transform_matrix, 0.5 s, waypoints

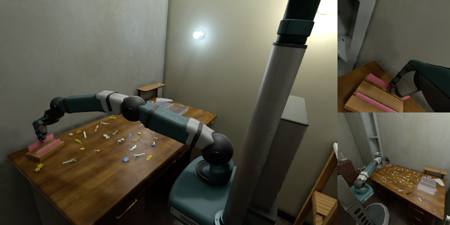R 830 249 811, 3 12 -99, 99 14 5, 0, tips 15 40 125, 17 52 126, 6 44 71. Base. Camera -67 573 1342, 47 -79 -41, -84 -54 8
matrix: -0.147 0.989 0.035 0.830 0.982 0.141 0.123 0.249 0.117 0.052 -0.992 0.811; gripper: 0.000; thumb: 0.015 0.040 0.125; index: 0.017 0.052 0.126; middle: 0.006 0.044 0.071
base: 0.000 0.000 0.000

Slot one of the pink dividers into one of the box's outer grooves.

matrix: -0.147 0.988 0.034 0.830 0.982 0.142 0.124 0.249 0.118 0.052 -0.992 0.833; thumb: 0.016 0.047 0.123; index: 0.018 0.047 0.124; middle: 0.006 0.044 0.066
